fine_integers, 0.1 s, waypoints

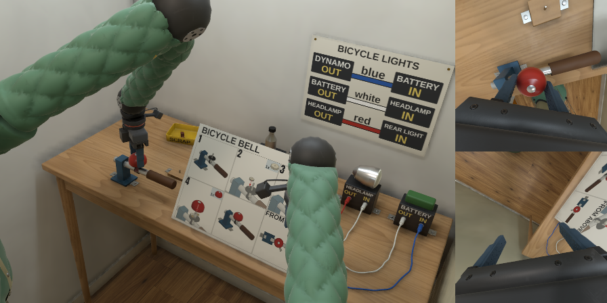R 792 9 252, 0 0 -100, 0 100 0, 110. L 463 574 114, -1 0 -100, 29 -96 0, 56. Base. Camera 492 -628 917, 18 82 -55, 98 -19 4
79215,862,25205,26,31377,37,11000,46256,57431,11387,-31051,-4626,98,5568,0,0,0

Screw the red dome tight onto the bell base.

79243,902,25192,28,31375,40,11000,46531,57485,11376,-31273,3296,-44,4583,-2,-14,-6
